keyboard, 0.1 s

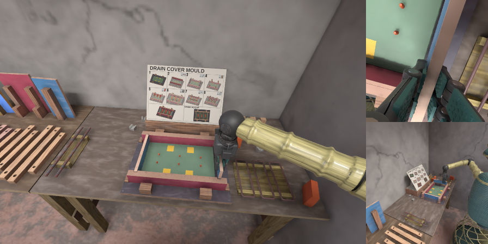R 174 612 425, 0 100 -1, 100 0 -7, 13. Base. Camera 1492, 2 67 75, 100 -3 0

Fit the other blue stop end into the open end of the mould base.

> f2 x5
